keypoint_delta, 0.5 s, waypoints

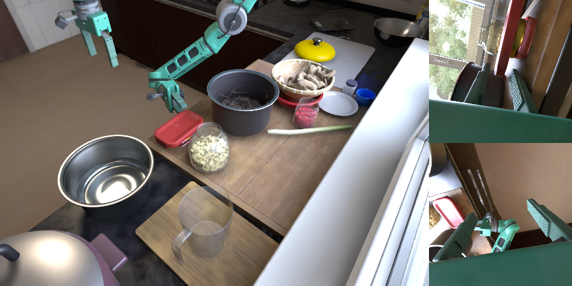R -355 431 805, 0 100 0, -78 0 63, 104. L -104 623 761, 51 0 -86, 0 100 0, 38. Base. Camera 1487, 0 71 70, 100 0 0

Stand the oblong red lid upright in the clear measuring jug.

R500500500 L510498482500475500500533500 B500500500
